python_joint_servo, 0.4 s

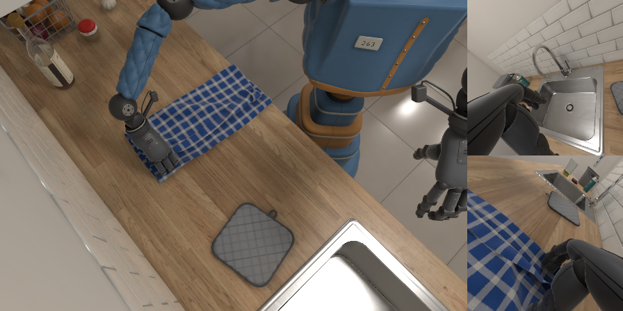R joints 80 81 -107 62 138 -55 -85, 400 -622 24, -7 -7 -99, 70 70 -10, 65, tips 17 6 123, 27 87 125, 6 88 124, -16 88 121. L joints 103 5 -71 78 60 -98 66, 563 -27 365, 1 0 -100, -100 0 -1, 96, tips 17 13 122, 29 -105 124, 6 -107 125, -18 -107 121. Torso joints 448. Camera 784 -379 990, -38 -2 -92, -6 100 0
right.servo_j([1.402, 1.414, -1.876, 1.083, 2.413, -0.967, -1.486])
right.gripper.move(0.065)
right.move_thumb(0.017, 0.006, 0.123)
right.move_index(0.027, 0.087, 0.125)
right.move_middle(0.006, 0.088, 0.124)
right.move_ring(-0.016, 0.088, 0.121)
left.servo_j([1.791, 0.094, -1.244, 1.356, 1.040, -1.706, 1.144])
left.gripper.move(0.096)
left.move_thumb(0.017, 0.013, 0.122)
left.move_index(0.029, -0.105, 0.124)
left.move_middle(0.006, -0.107, 0.125)
left.move_ring(-0.018, -0.107, 0.121)
torso.move(0.448)

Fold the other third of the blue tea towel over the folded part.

right.servo_j([1.351, 1.413, -1.849, 1.031, 2.549, -0.988, -1.598])
right.gripper.move(0.056)
right.move_thumb(0.017, 0.014, 0.123)
right.move_index(0.027, 0.083, 0.124)
right.move_middle(0.006, 0.086, 0.124)
right.move_ring(-0.015, 0.082, 0.121)
left.move_index(0.029, -0.107, 0.124)
